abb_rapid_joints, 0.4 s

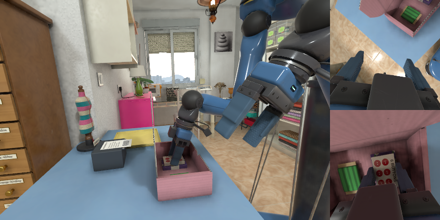R joints -18 9 98 -9 -89 27, 542 -101 34, 34 -6 -94, -17 -98 0, 48. L joints 1 6 134 13 -110 -70, 498 175 215, 49 -21 -85, -86 -28 -43, 94. Torso joints 677. Base. Camera 702 398 325, -26 -94 -20, -96 28 -6
T_ROB_R: MoveAbsJ [-18.3,8.9,97.8,-9.3,-89.0,27.1], vmax, fine, tool0;
T_ROB_R: g_MoveTo 47.7;
T_ROB_L: MoveAbsJ [1.0,6.3,133.8,13.4,-109.8,-69.5], vmax, fine, tool0;
T_ROB_L: g_MoveTo 94.0;
Set_torso [677.2];
Set_base [0.0,0.0,0.0];

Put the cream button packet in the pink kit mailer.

T_ROB_R: g_MoveTo 61.5;
Set_base [0.1,0.0,0.0];
